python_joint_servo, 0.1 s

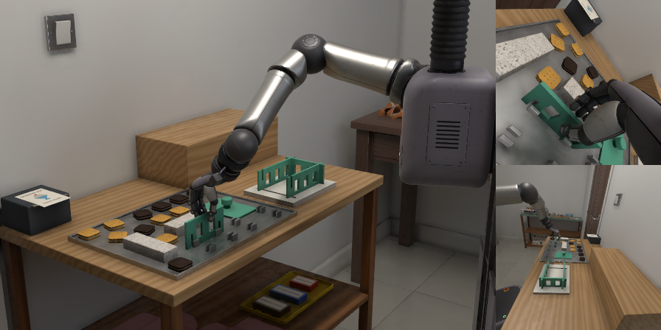R joints 108 17 50 97 -116 -65 116, 545 -33 867, 1 0 -100, 91 -42 1, 21, tips 13 22 105, 18 56 105, 3 56 105, -11 57 102. Torso joints 766. Base. Camera 143 1312 1421, 21 -93 -30, -98 -21 -1
arm.servo_j([1.882, 0.300, 0.871, 1.696, -2.031, -1.128, 2.020])
arm.gripper.move(0.021)
arm.move_thumb(0.013, 0.022, 0.105)
arm.move_index(0.018, 0.056, 0.105)
arm.move_middle(0.003, 0.056, 0.105)
arm.move_ring(-0.011, 0.057, 0.102)
torso.move(0.766)
base.move(0.000, 0.000, 0.000)

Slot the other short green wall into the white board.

arm.gripper.move(0.008)
arm.move_thumb(0.013, 0.034, 0.104)
arm.move_index(0.018, 0.050, 0.104)
arm.move_middle(0.003, 0.049, 0.104)
arm.move_ring(-0.011, 0.058, 0.102)
